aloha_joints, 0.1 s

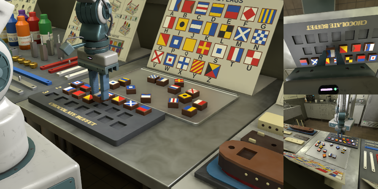R joints -26 27 -2 128 1 25 18, 413 161 57, 1 0 -100, -10 100 0, 29. Torso joints 527. Camera -62 -542 423, 61 68 -41, 74 -67 -2
[-0.457, 0.464, -0.030, 2.238, 0.020, 0.436, 0.312, 0.26, 0.527]

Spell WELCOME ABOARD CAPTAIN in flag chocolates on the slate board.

[-0.456, 0.492, -0.029, 2.239, 0.021, 0.406, 0.312, 0.00, 0.527]
